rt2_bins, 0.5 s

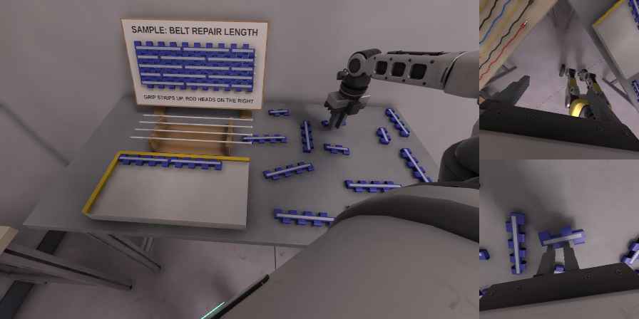R 369 -583 38, -1 -1 -100, -30 -95 1, 17. L 270 300 371, 0 0 -100, 0 -100 0, 110. Base. Head -32 51. Camera 105 -40 483, 54 -33 -78, -53 -85 0

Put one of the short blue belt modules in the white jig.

0 129 206 160 128 126 111 255 128 128 128 128 128 128 0 128 128 128 128 128
